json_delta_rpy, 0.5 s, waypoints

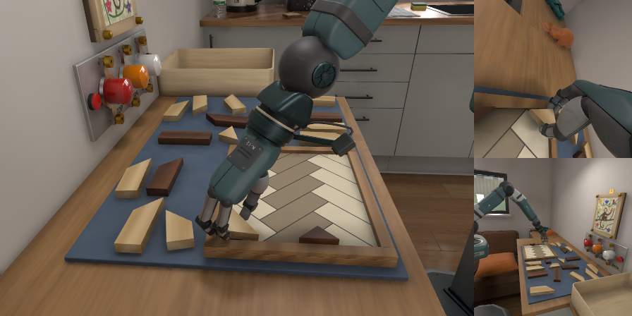R 669 38 48, 6 -28 -96, 90 43 -7, 30, tips 15 23 124, 24 66 125, 6 69 125. Base. Camera 773 446 382, -24 -85 -48, -96 28 -2

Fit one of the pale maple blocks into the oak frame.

{"arm": {"position": {"x": 0.0, "y": 0.1, "z": 1.0}, "rotation": {"roll": -0.1, "pitch": 0.0, "yaw": -0.1}, "grip": 0.38, "thumb": {"thumb_x": -0.3, "thumb_y": -4.6, "thumb_z": 0.3}, "index": {"index_x": 0.3, "index_y": 4.3, "index_z": 0.3}, "middle": {"middle_x": 0.0, "middle_y": 5.2, "middle_z": 0.2}}}
